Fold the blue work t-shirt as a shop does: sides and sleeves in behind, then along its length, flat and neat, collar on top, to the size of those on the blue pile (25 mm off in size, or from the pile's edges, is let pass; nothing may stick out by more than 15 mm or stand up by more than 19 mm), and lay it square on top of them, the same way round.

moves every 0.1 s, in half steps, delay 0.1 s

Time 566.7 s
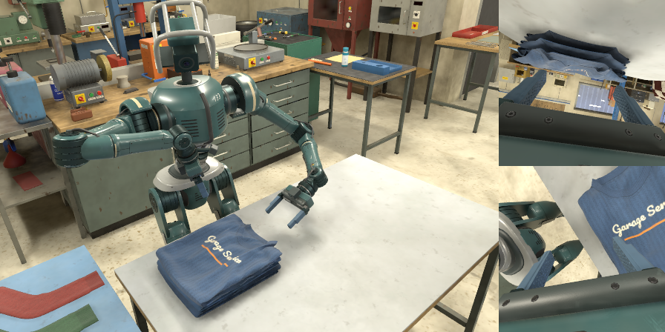C529 R452678533517595526525522406095e379612481 L515712530429543445561500421108e548675635

R515532504497530510500
R515532504497530510496
R514534502497530510500
R514534502497530510496
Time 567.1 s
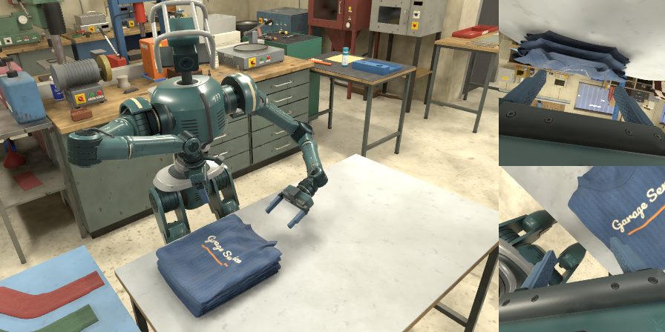C529 R455685533514597521501521402087e389612479 L515712531429543445561500421108e548675635

R515532504496530511500
R515534504496530511496
R515534504495532509500
R515532504497532508496e547506501
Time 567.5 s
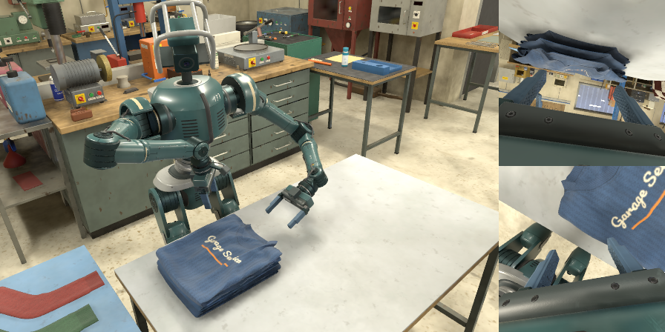C529 R458692534510598515477517404079e400614479 L515712531429543445561500421108e548675635

R515534504497530508500e547506503
R515534504495530507496
R513534504493532507500
R513532504495532507497
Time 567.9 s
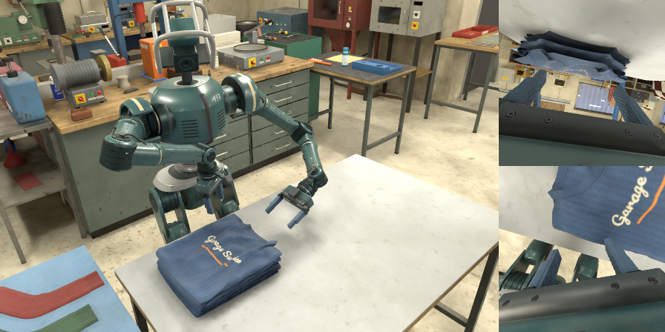C529 R461700535507599509454512412071e410616479 L515712531429543445561500421108e548676635

R515532504495532507500
R515534504495532507496
R515534504493530507500
R515534504493532505496
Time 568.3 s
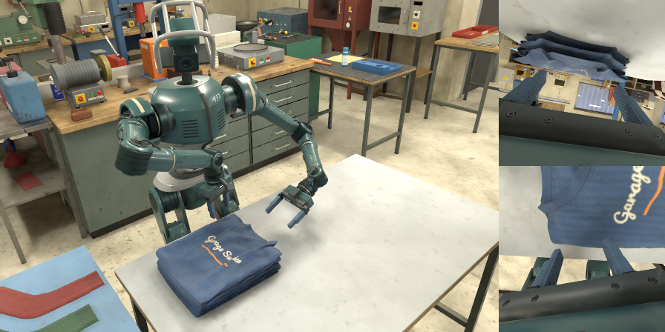C529 R464707536503600504434505425064e419622481 L515712531429543445561500421108e548675635

R515534504494532503500
R512534502494530503500
R508538503496518503500
R504542501e517524508
